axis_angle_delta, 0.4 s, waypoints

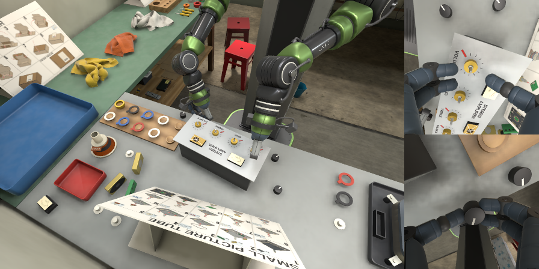R 390 -152 38, -2 -5 -100, -29 -96 5, 16, tips 0 -16 127, 12 18 131, -12 17 131. L 483 113 149, 0 0 -100, 98 22 0, 35, tips 0 26 130, 12 -25 131, -12 -25 131. Base. Camera 854 176 703, -48 -33 -81, -53 85 -4

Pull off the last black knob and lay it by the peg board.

right position: -0.1 0.0 -3.7; rotation: -0.24 -0.97 -0.06 0.3; gripper: 0.1; thumb: 0.0 1.4 -0.7; index: 0.0 -1.5 -0.9; middle: 0.0 -1.5 -0.9
left position: 0.0 0.0 0.0; gripper: 3.4; thumb: 0.0 0.0 0.0; index: 0.0 -0.1 0.0; middle: 0.0 0.0 0.0
base: 0.0 0.0 0.0
